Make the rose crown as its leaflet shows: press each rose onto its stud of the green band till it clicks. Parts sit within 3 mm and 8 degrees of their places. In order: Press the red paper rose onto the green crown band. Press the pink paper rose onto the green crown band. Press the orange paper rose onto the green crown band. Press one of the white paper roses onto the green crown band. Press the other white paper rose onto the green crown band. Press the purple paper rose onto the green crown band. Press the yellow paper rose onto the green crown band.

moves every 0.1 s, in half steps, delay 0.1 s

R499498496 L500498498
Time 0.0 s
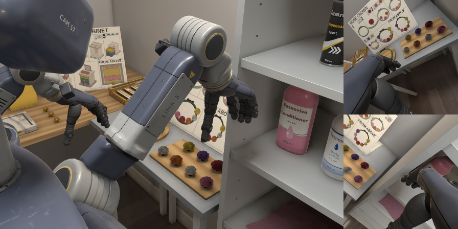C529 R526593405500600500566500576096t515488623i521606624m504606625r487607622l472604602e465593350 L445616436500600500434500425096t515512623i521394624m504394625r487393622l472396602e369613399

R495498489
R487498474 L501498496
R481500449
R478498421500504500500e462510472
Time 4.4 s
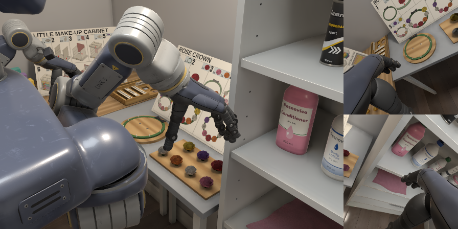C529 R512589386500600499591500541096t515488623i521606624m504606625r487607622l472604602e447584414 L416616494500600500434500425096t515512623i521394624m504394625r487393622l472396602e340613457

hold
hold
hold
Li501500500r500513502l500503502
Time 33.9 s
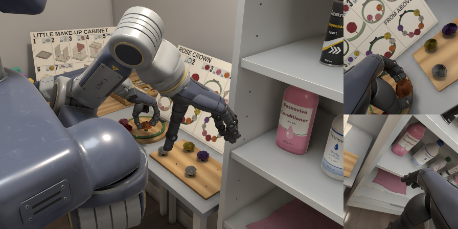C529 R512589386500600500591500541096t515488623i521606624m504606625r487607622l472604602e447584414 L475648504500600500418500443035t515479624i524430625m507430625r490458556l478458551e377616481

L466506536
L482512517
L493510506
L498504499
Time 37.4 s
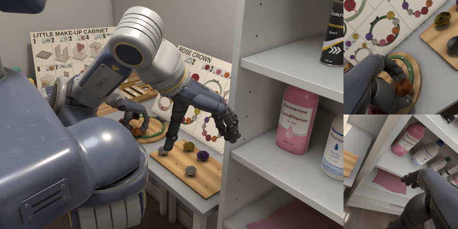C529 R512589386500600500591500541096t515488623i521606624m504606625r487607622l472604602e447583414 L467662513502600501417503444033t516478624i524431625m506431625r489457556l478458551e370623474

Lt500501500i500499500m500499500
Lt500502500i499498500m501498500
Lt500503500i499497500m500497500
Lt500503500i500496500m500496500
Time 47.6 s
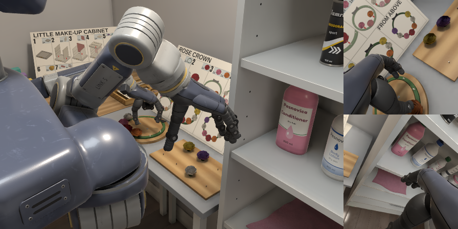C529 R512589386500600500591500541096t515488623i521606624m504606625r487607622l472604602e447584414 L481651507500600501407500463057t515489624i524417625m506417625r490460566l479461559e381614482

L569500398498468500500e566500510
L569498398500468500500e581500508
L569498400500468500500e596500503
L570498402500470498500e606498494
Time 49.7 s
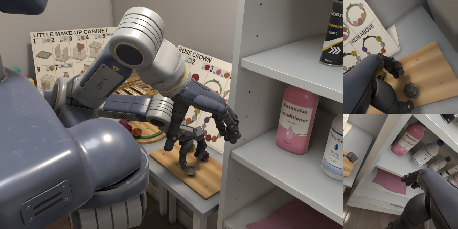C529 R512589386500600500591500541096t515488623i521606624m504606625r487607622l472604602e447584414 L514656461500600500435500424057t515489624i524417625m506417625r490460566l479461559e427615477

L502534500
L500536500t500495500i500505500m500505500
L500528498t500496500i500505500m500505500
L500518498t500496500i500505500m500505500
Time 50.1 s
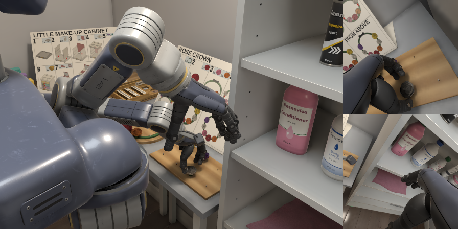C529 R512589386500600500591500541096t515488623i521606624m504606625r487607622l472604602e447584414 L515662461500600500435500424047t515484624i524422625m506423625r490460566l479461559e426619476

L500510498t500496500i500505500m500505500
Lt500496500i500505500m500505500
Lt500496500i500505500m500505500
Lt500496500i500505500m500505500
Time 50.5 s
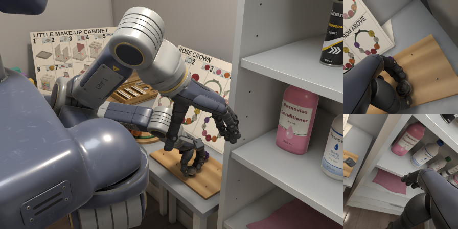C529 R512589386500600500591500541096t515488623i521606624m504606625r487607622l472604602e447584414 L515664461500600500435500424036t515480625i524429625m506429626r490460566l479461559e426619475

Lt500495500i500505500m500505500
Lt499500500i500505500m500501500
Li500505500
Lt500494499i500501500m500503499
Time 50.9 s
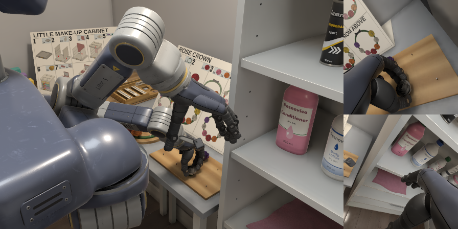C529 R512589386500600500591500541096t515488623i521606624m504606625r487607622l472604602e447584414 L515664461500600500435500424031t515479625i524434626m506432626r490460566l479461559e426619475

Lt501488498i499502499m500505498r500500498l500499498
Lt502489498i499501499r500500497l501500497
L500490498i499503499m500505498l501500497
L500478498t501491498i500504499r500500497l501499498e505484505
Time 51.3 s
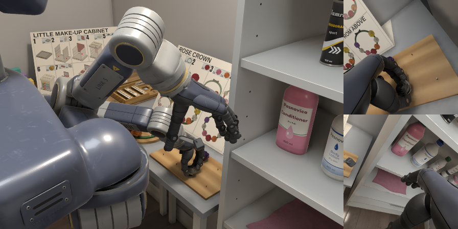C529 R512589386500600500591500541096t515488623i521606624m504606625r487607622l472604602e447584414 L515664461500600500435500424029t515477625i524433626m506432626r490460564l479461558e426619475

L498462499r500500497l500500498e506478507
L494448501t500491498l500500498e504474509
L485440520r500500497l500500498
L470444543500498500500m500506498l500499498
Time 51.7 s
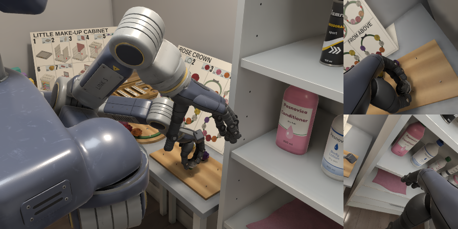C529 R512589386500600500591500541096t515488623i521606624m504606625r487607622l472604602e447584414 L514656461500600500435500424029t516477624i524433625m506432625r490460561l479460555e427615477

L453466568t500490498i499505499r500499497l500499498
L442488587l500499498e420498527
L435498595e411500523
L436498597t500489498r500499499l500499499e413502516
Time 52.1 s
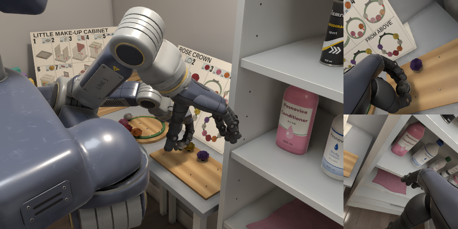C529 R512589386500600500591500541096t515488623i521606624m504606625r487607622l472604602e447583414 L503649479500600500436500423029t516477624i524434625m507432625r490459557l478459552e409613483

L435500595l500499499e418504509
L437498592t500488497r500499499e424502503
L442498587m499507498r499499499e436500500
L449500577r499498499e446500497
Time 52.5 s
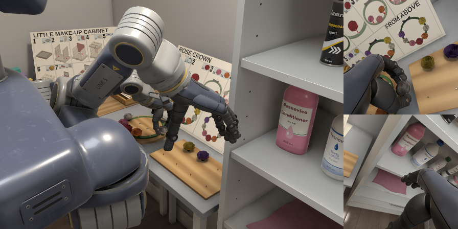C529 R512589386500600500591500541096t515488623i521606624m504606625r487607622l472604602e447584414 L488649500500600500436500424028t515477624i524434625m507432625r490458556l478458551e392613484

L458502562i499505498e462498497
L467504548
L481510530
L493512512
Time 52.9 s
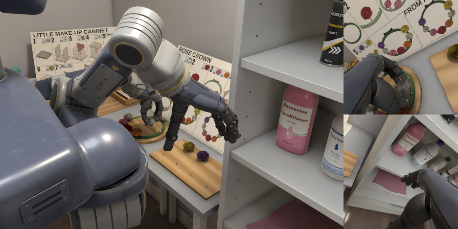C529 R512589386500600500591500541096t515488623i521606624m504606625r487607622l472604602e447584414 L480650513500600500436500424028t515477624i524434625m506433625r490457556l478458551e385614483

L497508503
hold
hold
hold
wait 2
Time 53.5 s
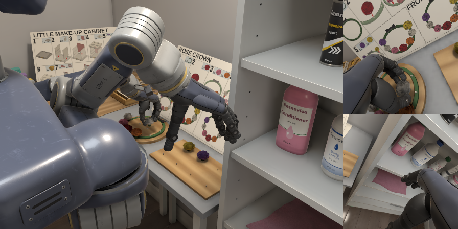C529 R512589386500600500591500541096t515488623i521606624m504606625r487607622l472604602e447584414 L479651514500600500436500424028t515477624i524434625m506433625r490457556l478458551e385614483

L501498496
hold
L501498496
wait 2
L501514498
L501530496502498501500
L501534496
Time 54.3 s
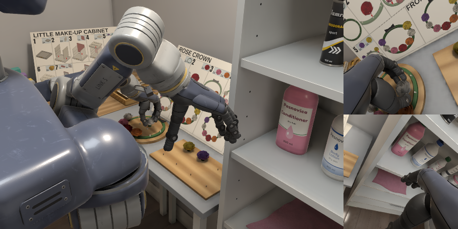C529 R512589386500600500591500541096t515488623i521606624m504606625r487607622l472604602e447584414 L479654514500600500436500423028t515477624i524434625m506433625r490457556l478458551e385616482

L501528496504500499500
L500520498
L500512498
L500510498
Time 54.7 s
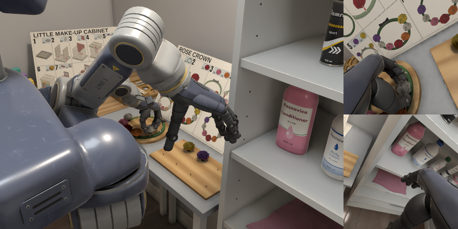C529 R512589386500600500591500541096t515488623i521606624m504606625r487607622l472604602e447584414 L479660514500600502436502423028t515477624i524434625m506433625r490457556l478458551e384619481

L501508498
hold
hold
L499498496
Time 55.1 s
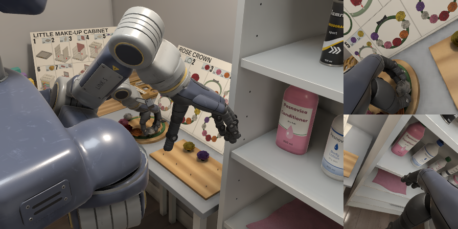C529 R512589386500600500591500541096t515488623i521606624m504606625r487607622l472604602e447584414 L479661514500600502436502423028t515477624i524434625m506433625r490457556l478458551e385620481

hold
Lt501485497i499507499m500508497
L501502498t502476493i499511497m500512495r500500501l501500501
L501506498t503471491i498514496m500515494
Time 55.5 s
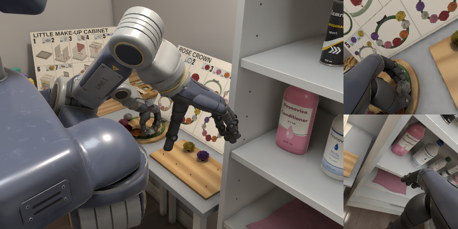C529 R512589386500600500591500541096t515488623i521606624m504606625r487607622l472604602e447584414 L479661514500600502436502423028t515476624i524434625m506433625r490457556l478458551e384620480

L500508498t503471490
L500508498t503471490r500500499
L499510496l500500499
L499510496m499515494e498498500
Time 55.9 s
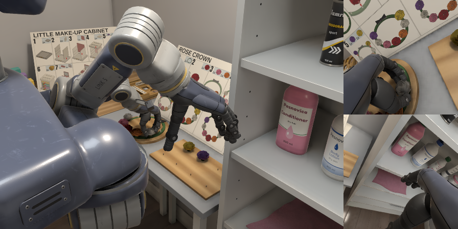C529 R512589386500600500591500541096t515488623i521606624m504606625r487607622l472604602e447584414 L479663514501600502436502423026t515475624i523435625m506433625r490457556l478458552e384621480

L500510498
L500508498
L499502496
L500496498
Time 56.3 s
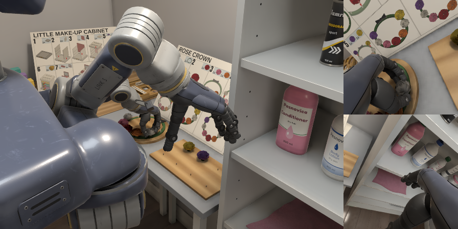C529 R512589386500600500591500541096t515488623i521606624m504606625r487607622l472604602e447584414 L479663514501600503436502423026t515475624i523435625m506433625r490457556l478458551e384620480

L500494498
L499494496
L499494496
hold
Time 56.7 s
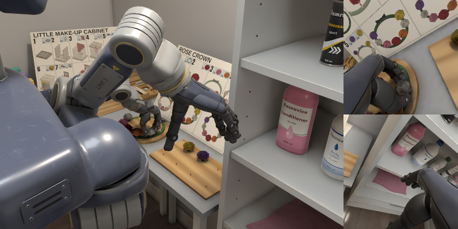C529 R512589386500600500591500541096t515488623i521606624m504606625r487607622l472604602e447584414 L479662514500600502436502423026t515475624i523435625m506433625r490457556l478458551e384620480

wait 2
Lt501485496i499507498m500508497
L501500496t499500500i500501500m500501500
Lt500501500i500499500m500499500
Lt500502500i500497500m500497500
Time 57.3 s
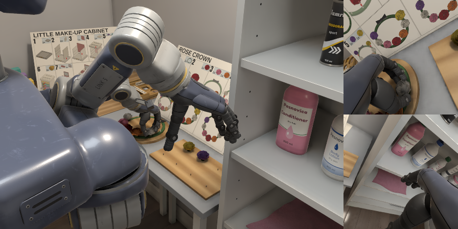C529 R512589386500600500591500541096t515488623i521606624m504606625r487607622l472604602e447583414 L479662514500600502436502423029t515477624i524434625m506432625r490457556l478458551e384620480

Lt501503500i500496500m500496500
Lt500507500i500491500m500492500r500501502l500501501
L500490498t500514500i500484500m500485500r500503503l501503503
L500478498t500511500r500502506l500501504
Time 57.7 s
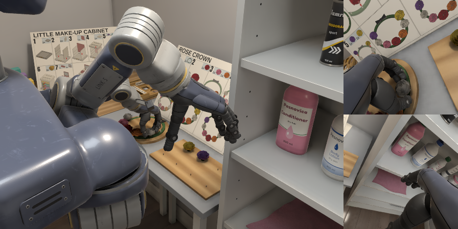C529 R512589386500600500591500541096t515488623i521606624m504606625r487607622l472604602e447584414 L479662514500600502436502423037t515481624i524429625m506427625r490457556l478458551e384620480

L503462497500498500500m501492500r500501504l500501503
L510450491500492500500l501501505
L532454473498484500500r500500502e543474516
L558466454500478500500r500500502l501500504e574474516
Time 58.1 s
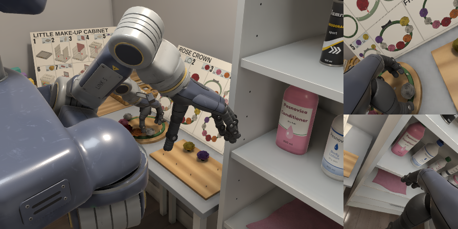C529 R512589386500600500591500541096t515488623i521606624m504606625r487607622l472604602e447584414 L481654513500600502440502420061t515491624i524416625m506415626r490460562l479461557e389615483

L578482441500472500500r500500502l500500502e601482507
L590494432500470500500r500500502e618488495
L593498429500468500500r500500502e627488482
L593498429500468500500r500500502e628486469
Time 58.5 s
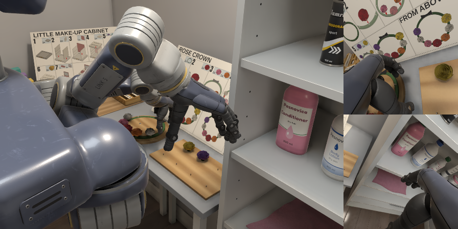C529 R512589386500600500591500541096t515488623i521606624m504606625r487607622l472604602e447584414 L499651499500600501458501409061t515492624i524416625m507415626r490460564l479461559e414612483

L589498430500468500500e625484458
L584500433500470500500e617482448
L571506445500474500500
L553514458500476498500
